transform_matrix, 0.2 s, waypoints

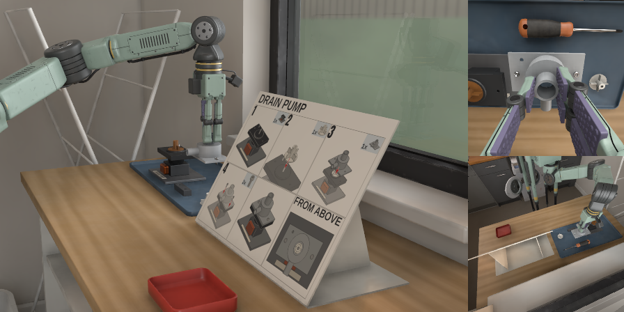R 777 -98 139, 0 0 -100, -20 -98 0, 26. Base. Camera -21 -1272 403, 58 78 -22, 80 -60 0
matrix: 0.979 -0.204 0.004 0.777 -0.204 -0.979 0.004 -0.098 0.003 -0.005 -1.000 0.139; gripper: 0.026
base: 0.000 0.000 0.000

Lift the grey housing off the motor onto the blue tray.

matrix: 0.977 -0.213 0.001 0.778 -0.213 -0.977 0.001 -0.106 0.001 -0.001 -1.000 0.098; gripper: 0.000
base: 0.001 0.000 0.000
